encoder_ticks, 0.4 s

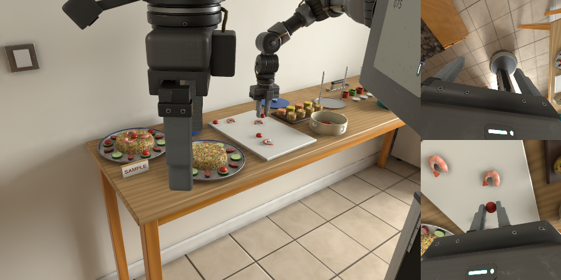R joints 76 84 -112 101 -55 -8 -8, 321 -586 75, 1 0 -100, -92 -39 -1, 24. L joints 139 38 -135 99 -75 35 140, 514 369 441, 0 0 -100, 0 -100 0, 110. Torso joints 888. Camera 477 669 604, 4 -89 -46, -100 -5 1
2918,3001,772,3196,1425,1957,1960,24,3632,2479,517,3169,1196,2445,3644,110,888

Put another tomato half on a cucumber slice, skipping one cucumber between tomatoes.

2933,2855,814,3199,1351,1938,2214,22,3631,2479,516,3167,1197,2445,3643,110,888
